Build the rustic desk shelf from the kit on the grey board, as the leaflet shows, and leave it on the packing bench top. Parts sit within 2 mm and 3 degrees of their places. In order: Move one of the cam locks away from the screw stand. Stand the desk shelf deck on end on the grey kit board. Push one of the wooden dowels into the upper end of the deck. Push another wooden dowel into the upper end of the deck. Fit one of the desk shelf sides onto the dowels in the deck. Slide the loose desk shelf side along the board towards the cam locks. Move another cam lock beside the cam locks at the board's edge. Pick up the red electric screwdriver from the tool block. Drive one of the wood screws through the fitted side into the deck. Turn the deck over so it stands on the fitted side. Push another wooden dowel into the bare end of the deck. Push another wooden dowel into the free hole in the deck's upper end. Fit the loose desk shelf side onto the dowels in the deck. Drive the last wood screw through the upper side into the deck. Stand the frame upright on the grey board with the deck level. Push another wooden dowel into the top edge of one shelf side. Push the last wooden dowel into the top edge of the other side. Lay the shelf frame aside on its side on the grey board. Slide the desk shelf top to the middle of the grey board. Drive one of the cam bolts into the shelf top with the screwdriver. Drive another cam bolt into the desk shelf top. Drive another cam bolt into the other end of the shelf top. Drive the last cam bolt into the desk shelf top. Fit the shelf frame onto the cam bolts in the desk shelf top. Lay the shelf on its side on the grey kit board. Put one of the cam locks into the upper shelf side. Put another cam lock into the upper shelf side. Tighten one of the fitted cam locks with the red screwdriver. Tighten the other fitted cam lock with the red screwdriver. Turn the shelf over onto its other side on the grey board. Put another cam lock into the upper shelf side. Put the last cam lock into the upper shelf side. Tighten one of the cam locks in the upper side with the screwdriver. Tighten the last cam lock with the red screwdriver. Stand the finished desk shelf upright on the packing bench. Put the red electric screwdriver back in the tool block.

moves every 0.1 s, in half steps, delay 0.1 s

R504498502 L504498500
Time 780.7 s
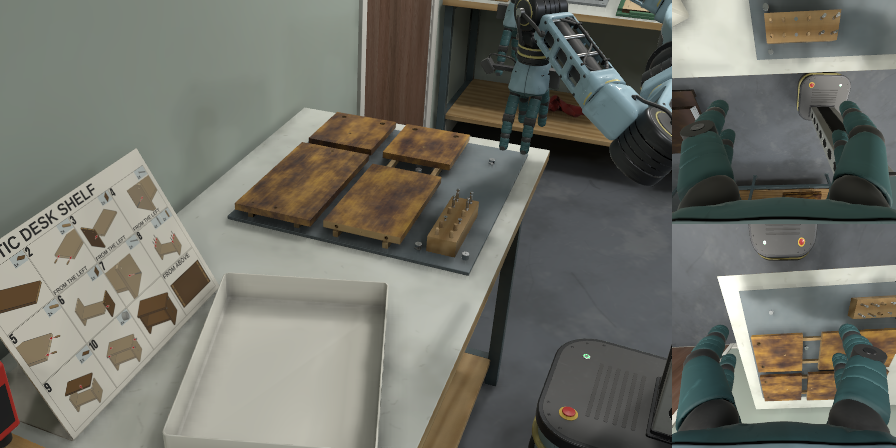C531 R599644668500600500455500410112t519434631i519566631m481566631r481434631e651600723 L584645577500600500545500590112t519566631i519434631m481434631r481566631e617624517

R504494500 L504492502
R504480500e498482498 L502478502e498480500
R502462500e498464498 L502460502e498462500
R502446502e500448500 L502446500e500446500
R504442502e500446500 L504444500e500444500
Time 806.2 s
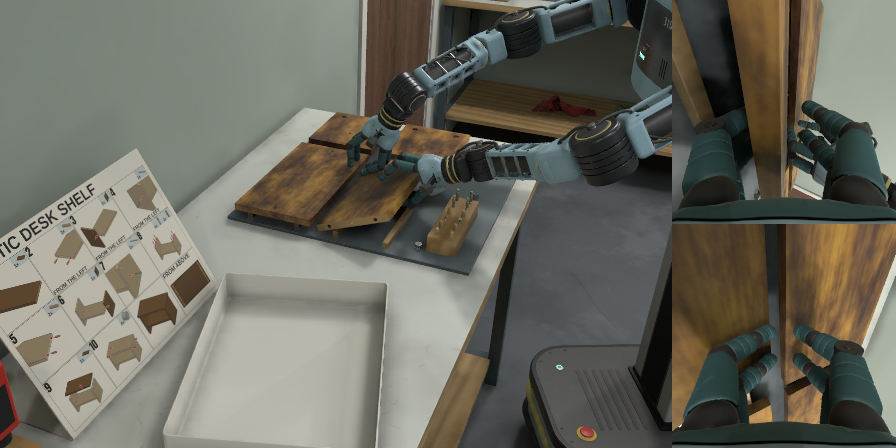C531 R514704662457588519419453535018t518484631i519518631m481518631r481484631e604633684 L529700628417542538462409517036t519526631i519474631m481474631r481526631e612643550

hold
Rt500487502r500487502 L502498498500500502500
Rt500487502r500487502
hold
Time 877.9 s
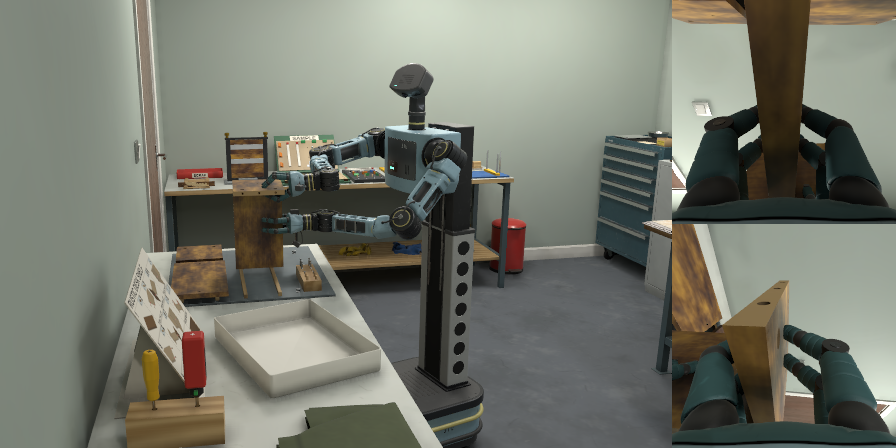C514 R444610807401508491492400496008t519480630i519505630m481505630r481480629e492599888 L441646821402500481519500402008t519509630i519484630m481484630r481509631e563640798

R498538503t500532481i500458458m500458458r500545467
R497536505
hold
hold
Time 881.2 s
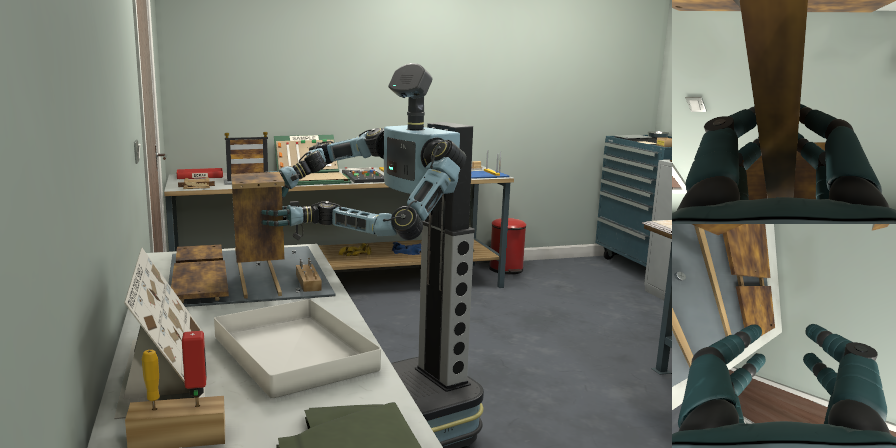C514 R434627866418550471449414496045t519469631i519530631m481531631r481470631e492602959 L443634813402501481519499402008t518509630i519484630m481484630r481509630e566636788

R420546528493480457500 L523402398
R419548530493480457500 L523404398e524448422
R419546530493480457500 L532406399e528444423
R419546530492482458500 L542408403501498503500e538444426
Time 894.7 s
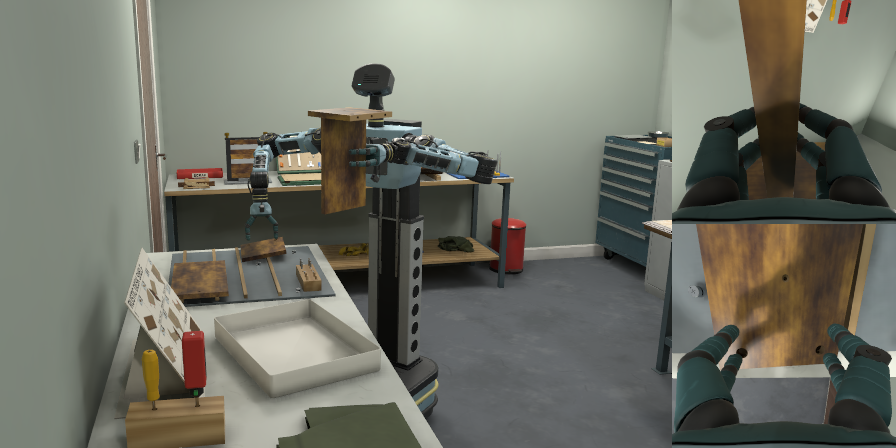C514 R431674886503599484402500481093t519445631i519554632m481555631r481443631e434596968 L515577754426500432568500426008t519509630i519484630m481484630r481509630e628595809

hold
hold
R503468499498500499500t500512500i500490500m500489500r500511500
R502440487496502499500r500512500
R503434453487504498500t500511500i500490500m500489500r500511500
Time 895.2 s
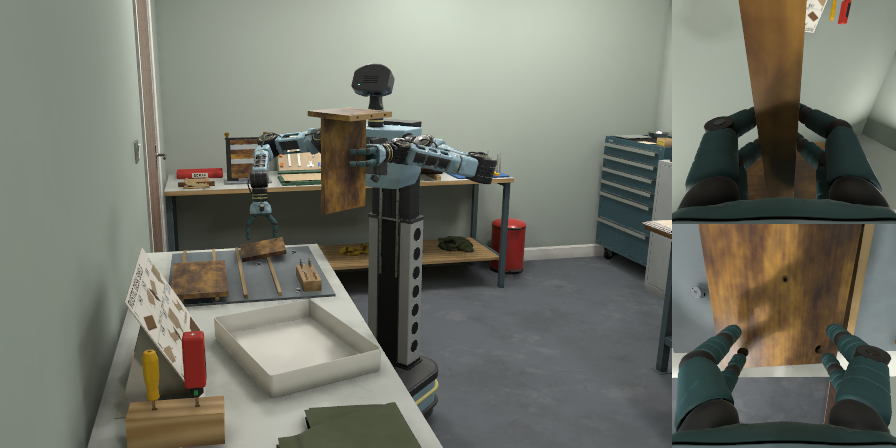C514 R431671885503598483402500481078t519454631i519548632m481547632r481452631e434595968 L515577754426500432568500426008t519509630i519484630m481484630r481509630e628595809

R506454417478506497500t500511500i500490500m500489500r500511500
R506480391472508495500t500512500i500490500m500489500r500511500
R507494379469510496500t500512500i500490500m500489500r500511500e482544437
R507500379466510496500t500512500i500489500m500488500r500512500 L501496503
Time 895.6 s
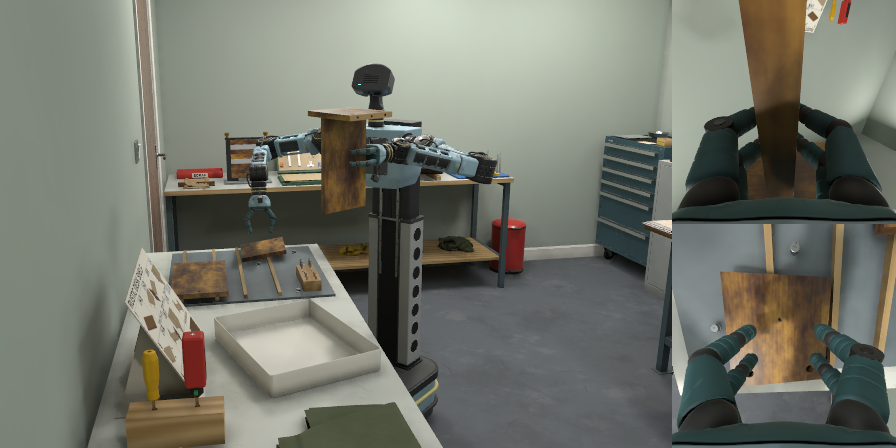C514 R431665869504595469401500486053t519467631i519537632m481535632r481464631e431600961 L515577754426500432568500426008t519509630i519484630m481484630r481509630e628595809

R508502377466510496500t500512500i500488500m500488500r500512500
R508502377466510496500t500506500i500487500m500488500r500512500
R509506380466510496500t500505499i500494499m500494499r500506499
R507524396471510497500i500494499m500495499r500506499
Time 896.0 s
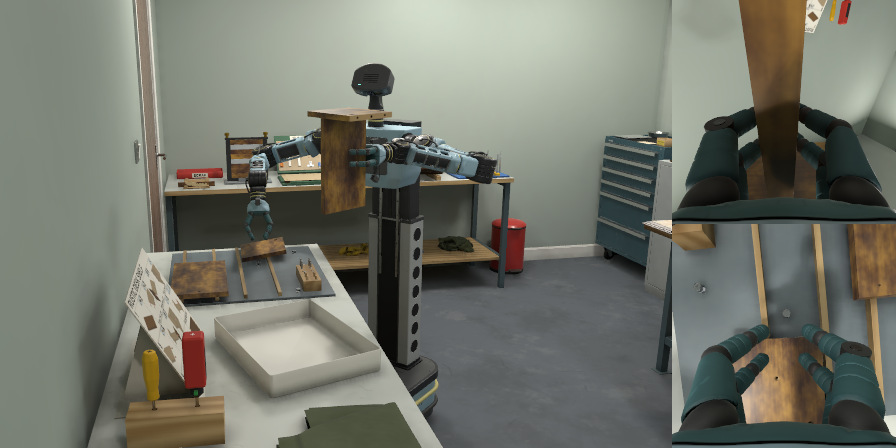C514 R432665847504588452400500492030t519478631i519524632m481523631r481477631e430608950 L515577754426500432568500426008t519509630i519484630m481484630r481509630e628595809

R505544421477508499500t500506498i500491497m500492497r500508497
R503558453t500501500i500497500m500498500r500502500
R502556479492502502500t500505499i500491498m500491498r500508498
R502540497t500498501i500501501m500502501r500498501
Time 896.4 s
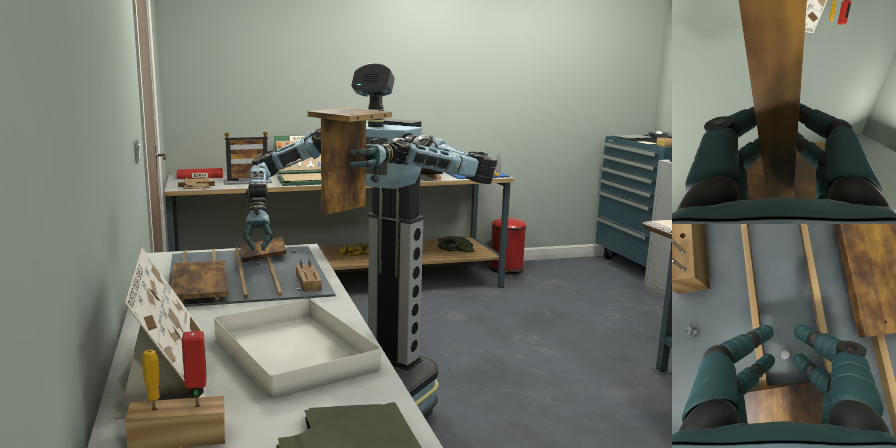C514 R433673836503583444400500495019t519482630i519518630m481517630r481482630e432615943 L515577754426500432568500426008t519509630i519484630m481484630r481509630e628595809

Ri500502501r500498501
Ri500504501
hold
hold
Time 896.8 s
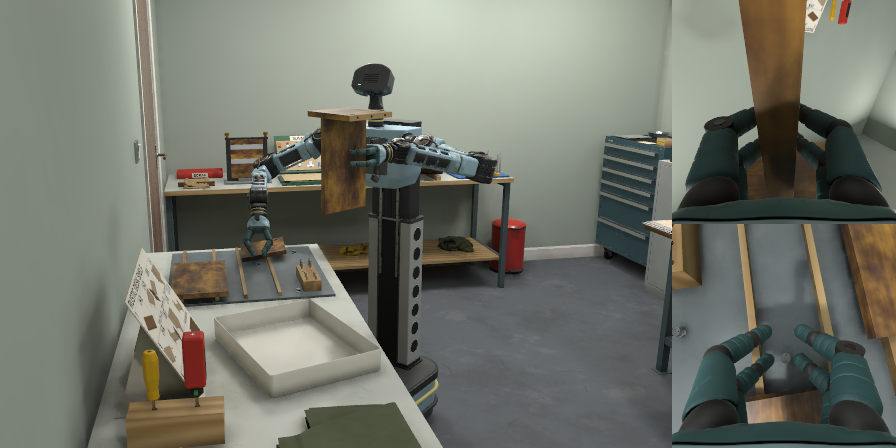C514 R433676836503582443400500495023t519480631i519520631m481520631r481480631e432616943 L515577754426500432568500426008t519509630i519484630m481484630r481509630e628595809

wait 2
R498508503
R497518505
R497528505
R499528504498500499500
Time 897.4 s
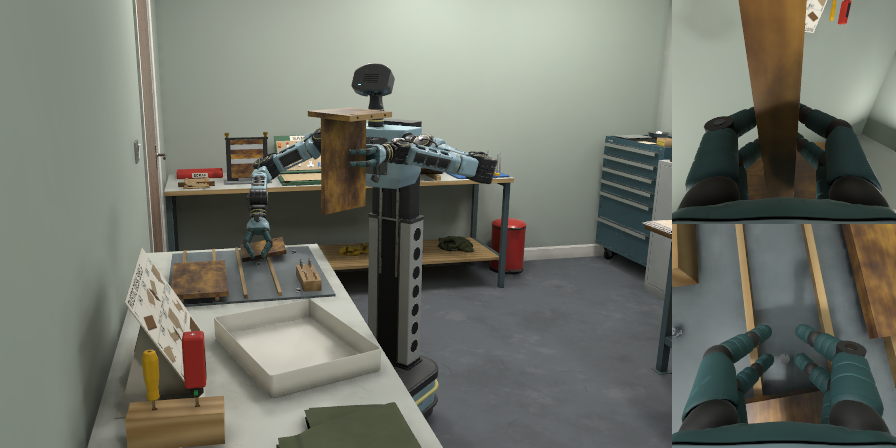C514 R432679836503582443400500495023t519480631i519520631m481520631r481480631e432617942 L515577754426500432568500426008t519509630i519484630m481484630r481509630e628595809

R501524503
R501520503
R501512503
R501508503
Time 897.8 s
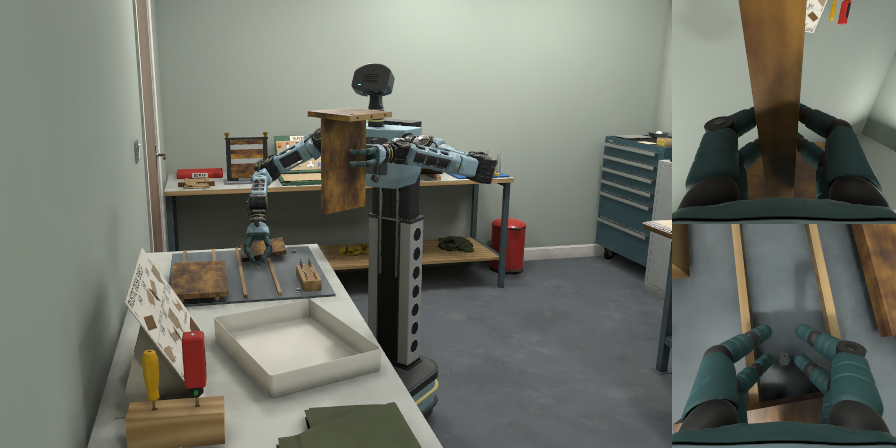C514 R432683836503582443400500495023t519480631i519520631m481520631r481480631e433618942 L515577754426500432568500426008t519509630i519484630m481484630r481509630e628595809

hold
hold
hold
Rt500505500i500495500m500496500r500504500
hold
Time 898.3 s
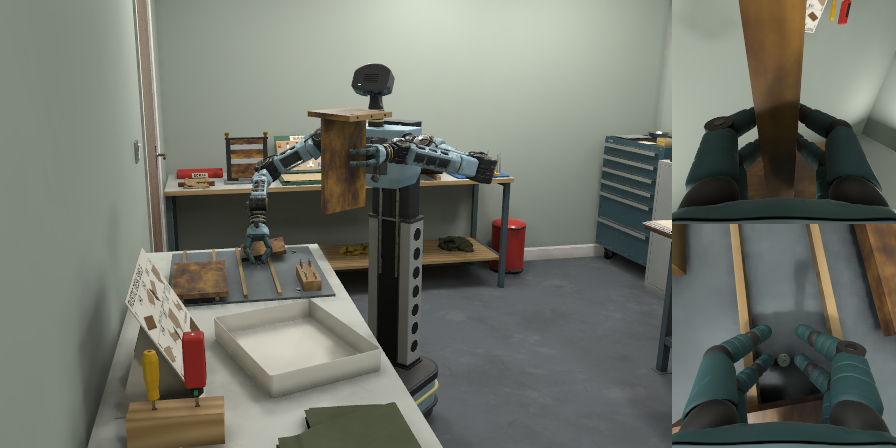C514 R432683836503582443400500495022t519481631i519519631m481519631r481481631e433618942 L515577754426500432568500426008t519509630i519484630m481484630r481509630e628595809

Rt500505500i500495500m500496500r500504500
Rt500505500i500495500m500496500r500504500
Rt500505500i500495500m500496500r500504500
Rt500505500i500495500m500496500r500504500
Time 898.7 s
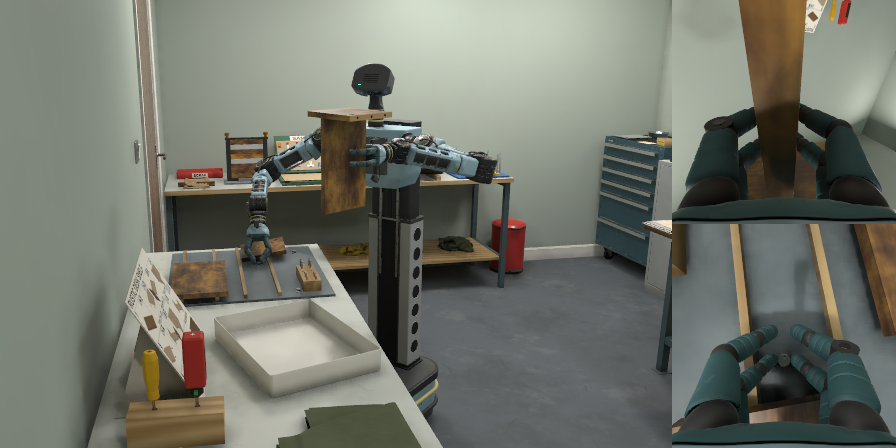C514 R432683836503582443400500495008t519488631i519513631m481514631r481486631e433618942 L515577754426500432568500426008t519509630i519484630m481484630r481509630e628595809

Rt500505500i500495500m500501500r500499500
Rt500505500i500495500m500501500r500499500
Rt500505500i500495500
Rt500501499i500498499m500496499r500504499
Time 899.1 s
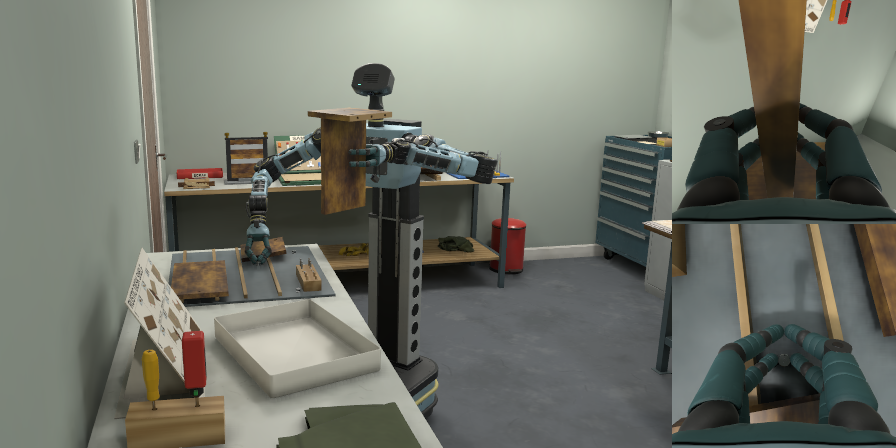C514 R432683836503582443400500495000t519493631i519508631m481515631r481485631e433618942 L515577754426500432568500426008t519509630i519484630m481484630r481509630e628595809

Rt500504498i500493497m500490497r500510497
Rt500503498i500495497m500493498r500507498
Rt500503499i500495498 Lt499470480i500547458m500546462r500456457
hold
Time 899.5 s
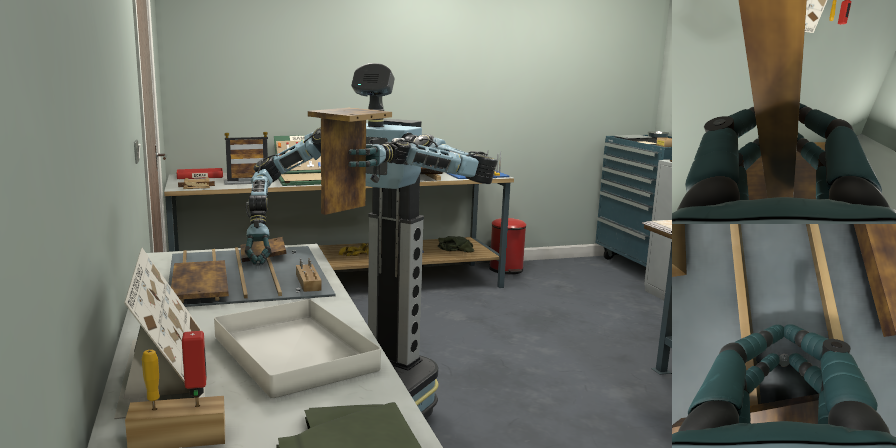C514 R432683836503582443400500495000t519494630i519507631m481513631r481487631e433618942 L515577754426500432568500426008t519509630i519484630m481484630r481509630e628595809

hold
R501476503
R504454505
R523436508500502500500
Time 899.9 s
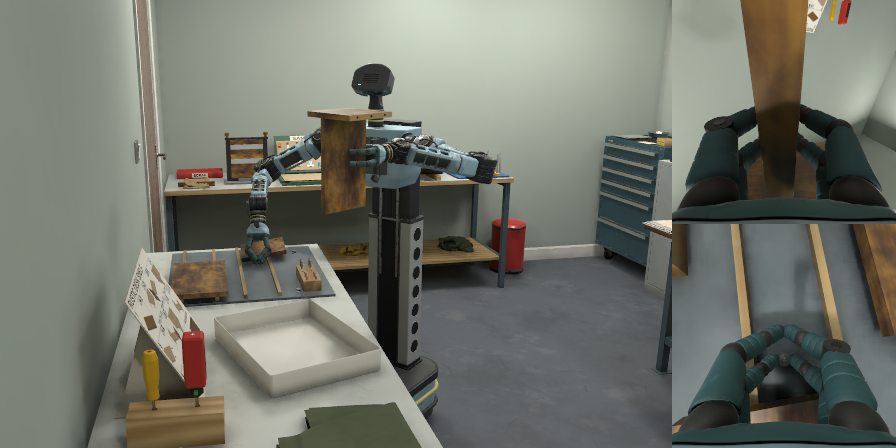C514 R432680836503582443400500495000t519494631i519507631m481513631r481487631e433617942 L515577754426500432568500426008t518509630i519484630m481484630r481509630e628595809

R548436515500504500500
R576454520500506500500t500502499i500496498e495488514
R594476525500508500500
R606494528500510500500
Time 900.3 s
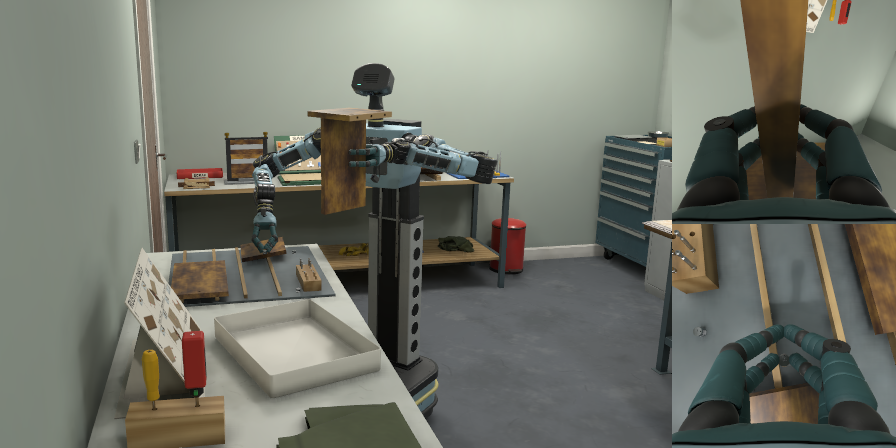C514 R443672838501582443400500498000t519494631i519507631m481513631r481487631e432615945 L515577754426500432568500426008t518509630i519484630m481484630r481509630e628595809

R610500531500510500500
R611500529500510500500
R606502528498508499500
R590520524499508497500t500502499
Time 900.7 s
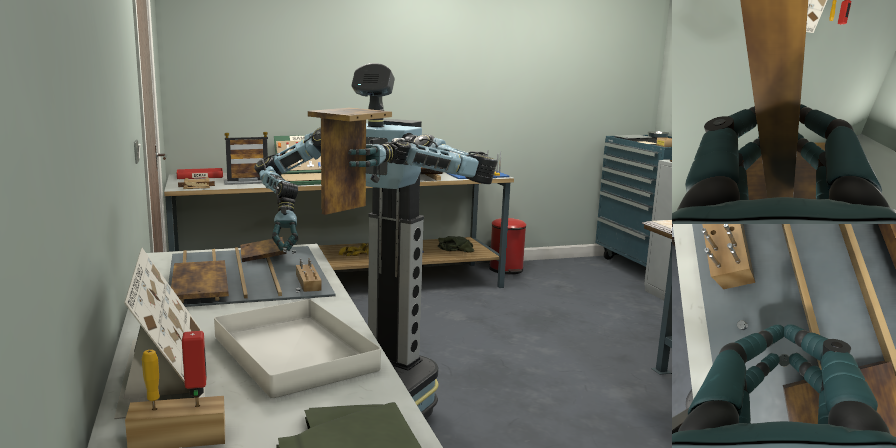C514 R461672843497582443400499504000t519494631i519507631m481513631r481487631e434620945 L515577754426500432568500426008t518509630i519484630m481484630r481509630e628595809

R570538518
R543552512501504498500
R519550508e512520493
R506538506
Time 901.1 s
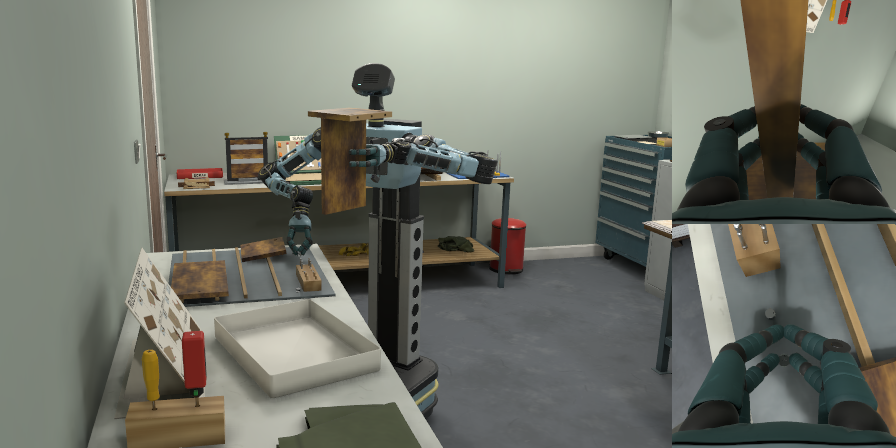C514 R470679844496582443400500507000t519494630i519507630m481513631r481487631e438626944 L515577754426500432568500426008t518509630i519484630m481484630r481509630e628595809

R499524504i500497498
R499512504
R501506503
hold
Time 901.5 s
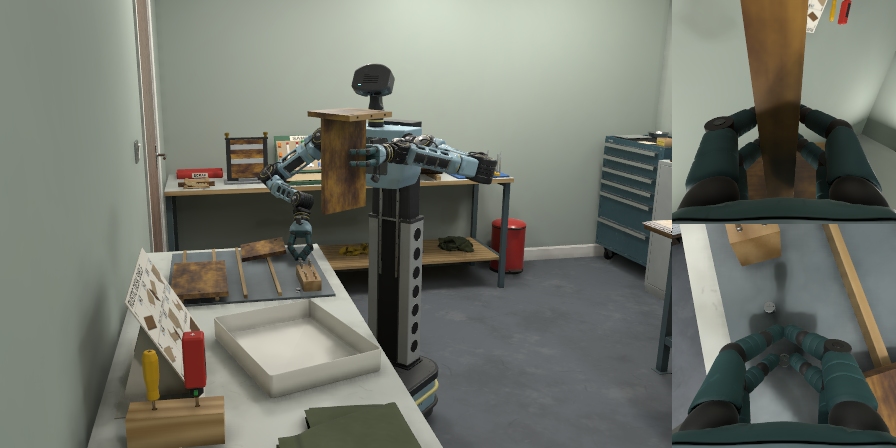C514 R470683845496582443400500507000t519494630i519507630m481513631r481487631e438627944 L515577754426500432568500426008t518509630i519484630m481484630r481509630e628595809

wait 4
R499500504
R498500503
hold
hold
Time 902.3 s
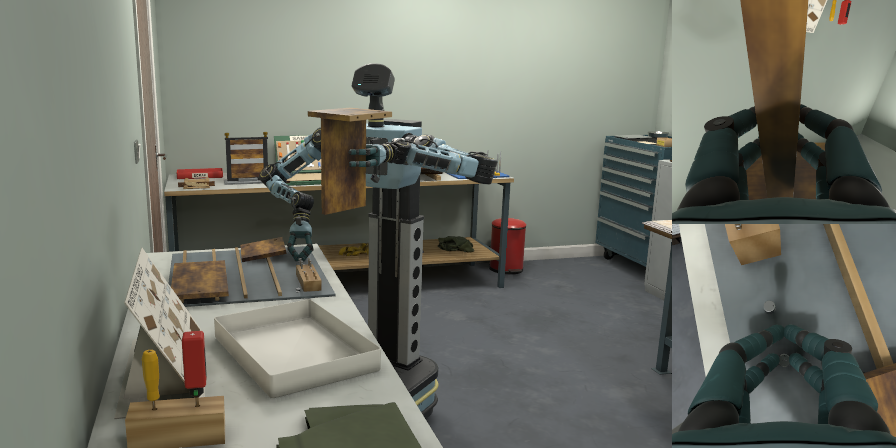C514 R470683845496582443400501507000t519494630i519507630m481513631r481487631e438627944 L515577754426500432568500426008t518509630i519484630m481484630r481509630e628595809

hold
Rt500501499i500497499
Rt500496500i500502500m500499499r500501499
Rt500486501i500512501m500507500r500493500
Rt500481501i500519501m500512500r500488500
Rm500512500r500488500
